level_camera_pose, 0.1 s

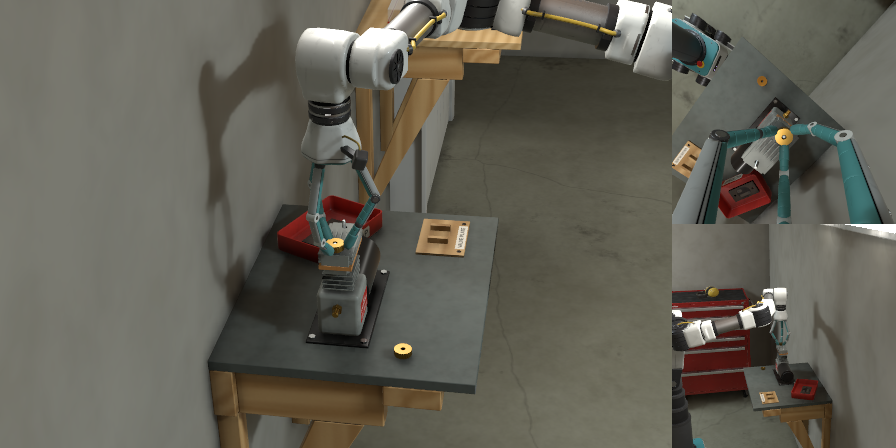R -33 855 1429, 0 100 0, -100 0 0, 22, tips 0 -17 199, 16 8 200, -15 9 199. Base. Camera 1832, -2 50 87, 100 4 0
R492714607500600500400500500022t500500500i500500500m500500500 B500500500

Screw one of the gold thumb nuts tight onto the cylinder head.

R492714607500600500414500551007t500506498i492496497m508495497
